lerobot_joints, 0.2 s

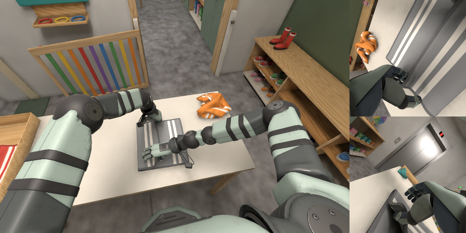R joints 78 35 54 104 -8 -10 -117, 384 27 39, 2 46 -89, 5 88 46, 45, tips 13 10 104, 18 68 105, 3 68 105, -10 68 102. L joints 100 -12 28 58 20 -27 -93, 578 13 36, 20 45 -87, -3 89 46, 44, tips 12 -11 104, 17 -68 105, 3 -67 105, -11 -68 102. Torso joints 747. Base. Head -12 54. Camera 127 -17 690, 57 -12 -81, -21 -98 0
{"right_j1.pos": 78.3, "right_j2.pos": 35.1, "right_j3.pos": 54.2, "right_j4.pos": 104.3, "right_j5.pos": -8.4, "right_j6.pos": -10.1, "right_j7.pos": -116.7, "right_grip.pos": 56, "right_thumb_x.pos": 12.6, "right_thumb_y.pos": 10.5, "right_thumb_z.pos": 104.4, "right_index_x.pos": 17.8, "right_index_y.pos": 68.1, "right_index_z.pos": 105.0, "right_middle_x.pos": 3.4, "right_middle_y.pos": 67.9, "right_middle_z.pos": 105.4, "right_ring_x.pos": -10.2, "right_ring_y.pos": 67.8, "right_ring_z.pos": 102.4, "left_j1.pos": 99.9, "left_j2.pos": -11.8, "left_j3.pos": 27.9, "left_j4.pos": 58.0, "left_j5.pos": 20.5, "left_j6.pos": -27.4, "left_j7.pos": -93.0, "left_grip.pos": 55, "left_thumb_x.pos": 12.5, "left_thumb_y.pos": -10.6, "left_thumb_z.pos": 104.2, "left_index_x.pos": 17.3, "left_index_y.pos": -67.7, "left_index_z.pos": 105.2, "left_middle_x.pos": 3.3, "left_middle_y.pos": -67.5, "left_middle_z.pos": 105.4, "left_ring_x.pos": -11.0, "left_ring_y.pos": -68.0, "left_ring_z.pos": 102.1, "t1.pos": 746.7, "forward.pos": 0.0, "left.pos": 0.0, "turn_left.pos": 0.0, "pan.pos": -12.0, "tilt.pos": 53.9}

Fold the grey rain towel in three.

{"right_j1.pos": 79.6, "right_j2.pos": 35.2, "right_j3.pos": 53.9, "right_j4.pos": 105.3, "right_j5.pos": -7.2, "right_j6.pos": -8.9, "right_j7.pos": -116.2, "right_grip.pos": 55, "right_thumb_x.pos": 12.8, "right_thumb_y.pos": 10.7, "right_thumb_z.pos": 104.5, "right_index_x.pos": 17.7, "right_index_y.pos": 68.6, "right_index_z.pos": 104.8, "right_middle_x.pos": 3.6, "right_middle_y.pos": 68.5, "right_middle_z.pos": 105.2, "right_ring_x.pos": -10.8, "right_ring_y.pos": 67.6, "right_ring_z.pos": 102.9, "left_j1.pos": 100.1, "left_j2.pos": -10.9, "left_j3.pos": 28.5, "left_j4.pos": 58.2, "left_j5.pos": 19.6, "left_j6.pos": -28.3, "left_j7.pos": -93.3, "left_grip.pos": 56, "left_thumb_x.pos": 12.5, "left_thumb_y.pos": -9.8, "left_thumb_z.pos": 104.2, "left_index_x.pos": 17.3, "left_index_y.pos": -68.4, "left_index_z.pos": 105.0, "left_middle_x.pos": 3.4, "left_middle_y.pos": -67.4, "left_middle_z.pos": 105.4, "left_ring_x.pos": -11.0, "left_ring_y.pos": -68.4, "left_ring_z.pos": 102.0, "t1.pos": 746.7, "forward.pos": 0.0, "left.pos": -0.1, "turn_left.pos": 0.0, "pan.pos": -12.0, "tilt.pos": 53.9}
